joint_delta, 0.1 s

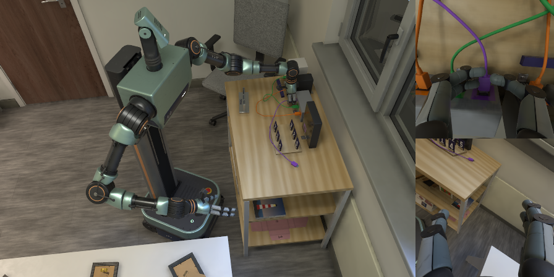R joints -25 46 115 87 -35 8, 445 -247 142, 61 62 -49, 79 -47 38, 126, tips 0 -75 146, 12 74 147, -12 74 147. L joints 28 38 50 35 -83 -83, 505 573 42, 5 -1 -100, -51 86 -3, 11, tips 0 17 130, 12 -6 131, -12 -15 131. Torso joints 737. Base. Camera 813 -938 1558, -32 55 -77, 90 42 -8

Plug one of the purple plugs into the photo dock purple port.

R505494498493493504500 L537491451480515480489t500478485i500517488m500519489 B500500500
